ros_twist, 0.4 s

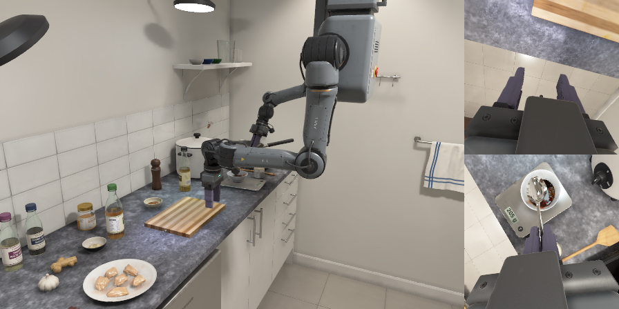R 528 -439 197, 17 45 -88, 94 -35 0, 9. L 410 251 155, 0 0 -100, 8 -100 0, 55. Base. Camera -198 1371 708, 41 -87 -28, -90 -43 1

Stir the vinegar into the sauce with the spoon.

right_twist: {linear: {x: 0.021, y: 0.042, z: -0.046}, angular: {x: -0.61, y: 0.22, z: 0.02}}
right_gripper: {position: 0.000}
left_twist: {linear: {x: 0.000, y: 0.000, z: 0.000}, angular: {x: 0.00, y: 0.00, z: 0.00}}
left_gripper: {position: 0.055}
cmd_vel: {linear: {x: 0.000, y: 0.000}, angular: {z: 0.000}}
